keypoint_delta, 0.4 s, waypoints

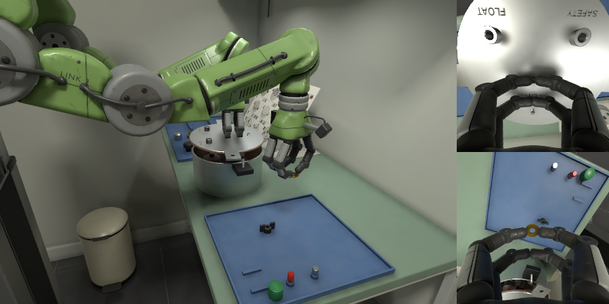R 131 300 557, 0 100 0, -78 0 -63, 14, tips 18 -15 131, 18 15 131, -18 2 128, -18 -12 129. L 11 309 811, 0 100 0, -12 0 99, 2, tips 19 10 131, 18 -8 131, -18 -5 129, -18 5 129. Base. Camera 465, 0 41 91, 100 1 0

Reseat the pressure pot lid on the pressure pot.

R499500500490500491512500508t500505497i500491495m500498499r500502499 L501498506500501490502500500t500483487i500526478m500524480r500476480 B500500500
